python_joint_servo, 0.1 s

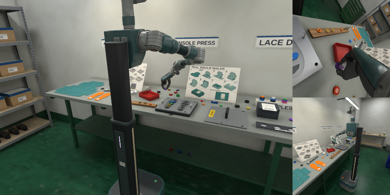R joints 66 38 -94 82 112 -56 -92, 492 -55 106, 12 6 -99, -49 87 0, 6, tips 16 32 124, 15 62 125, 7 45 63, -10 43 56, -22 42 51. Torso joints 884. Base. Camera -927 -651 603, 81 46 -35, 47 -88 -4
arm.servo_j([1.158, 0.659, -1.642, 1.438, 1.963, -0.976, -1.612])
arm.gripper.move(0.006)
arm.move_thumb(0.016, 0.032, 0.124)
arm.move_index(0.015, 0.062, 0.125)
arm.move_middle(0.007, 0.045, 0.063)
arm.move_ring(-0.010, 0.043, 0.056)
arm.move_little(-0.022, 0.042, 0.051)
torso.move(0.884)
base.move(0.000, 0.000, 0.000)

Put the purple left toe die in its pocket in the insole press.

arm.servo_j([1.158, 0.659, -1.642, 1.438, 1.963, -0.976, -1.611])
arm.gripper.move(0.000)
arm.move_thumb(0.017, 0.048, 0.119)
arm.move_index(0.018, 0.046, 0.120)
arm.move_little(-0.021, 0.042, 0.051)
base.move(-0.002, -0.027, -0.001)
